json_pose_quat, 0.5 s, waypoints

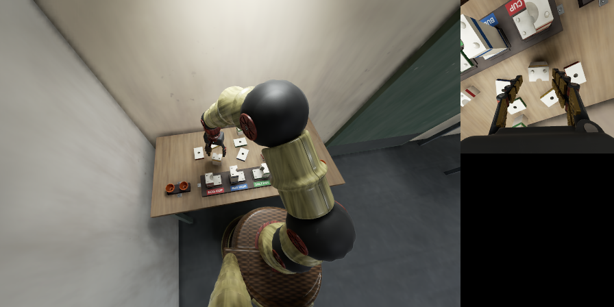R 474 295 956, 0 -1 -100, 17 99 -1, 71. Camera 43 200 1722, 49 2 -87, 5 -100 0
{"arm": {"position": [0.474, 0.295, 0.956], "rotation": [0.002, -0.084, -0.996, 0.006], "gripper": 0.071}}

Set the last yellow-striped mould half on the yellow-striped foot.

{"arm": {"position": [0.475, 0.299, 0.915], "rotation": [-0.001, -0.080, -0.997, -0.002]}}
